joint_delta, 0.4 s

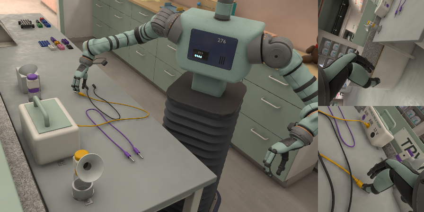R joints -44 44 36 112 88 -60 -9, 197 -559 42, 1 -5 -100, 100 -1 1, 26, tips 13 20 104, 18 59 106, 4 59 105. L joints 3 54 8 121 86 -74 -8, 430 339 151, 33 8 -94, -67 72 -17, 26, tips 13 -20 104, 18 -58 105, 3 -59 105. Torso joints 315. Base. Camera 1175 250 708, -80 -32 -51, -43 90 11

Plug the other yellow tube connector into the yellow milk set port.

R524478478448530502439499t500499500i500500500m500500500 L500500500500500500500501t500501500i500500500m500500500 B500500500
